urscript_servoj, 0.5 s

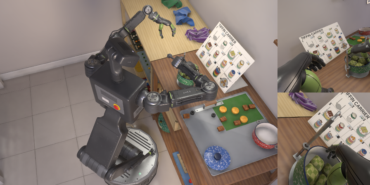R joints 93 45 -98 115 48 -85 90, 512 -194 907, 4 -7 -100, 96 -28 6, 96, tips 12 -13 121, 19 113 120, 4 94 120, -12 106 118, -27 108 99. L joints 81 16 -41 52 92 -83 -15, 607 39 1067, -23 -39 -89, -60 78 -19, 60, tips 15 -9 125, 21 -85 125, 4 -84 125, -12 -85 122, -27 -87 109. Torso joints 367. Base. Camera -630 -669 2286, 47 38 -80, 59 -81 -4
servoj([1.6155, 0.7907, -1.7185, 2.0104, 0.8370, -1.4804, 1.5623]) # right
rq_move(0) # right
set_thumb([0.012, -0.013, 0.121]) # right
set_index([0.019, 0.113, 0.120]) # right
set_middle([0.004, 0.094, 0.120]) # right
set_ring([-0.012, 0.106, 0.118]) # right
set_little([-0.027, 0.108, 0.099]) # right
servoj([1.4092, 0.2753, -0.7221, 0.9157, 1.6118, -1.4426, -0.2702]) # left
rq_move(95) # left
set_thumb([0.015, -0.009, 0.125]) # left
set_index([0.021, -0.085, 0.125]) # left
set_middle([0.004, -0.084, 0.125]) # left
set_ring([-0.012, -0.085, 0.122]) # left
set_little([-0.027, -0.087, 0.109]) # left
set_torso([0.367])
set_base([0.000, 0.000, 0.0000])

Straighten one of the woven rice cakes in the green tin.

servoj([1.6167, 0.7896, -1.7181, 2.0102, 0.8404, -1.4820, 1.5608]) # right
rq_move(65) # right
set_thumb([0.015, -0.012, 0.123]) # right
set_index([0.016, 0.106, 0.124]) # right
set_middle([0.006, 0.044, 0.074]) # right
set_ring([-0.010, 0.040, 0.068]) # right
set_little([-0.021, 0.038, 0.063]) # right
servoj([1.4097, 0.2744, -0.7222, 0.9130, 1.6118, -1.4427, -0.2717]) # left
set_thumb([0.015, -0.009, 0.124]) # left
set_middle([0.004, -0.085, 0.125]) # left
set_ring([-0.012, -0.086, 0.122]) # left
set_little([-0.027, -0.086, 0.109]) # left
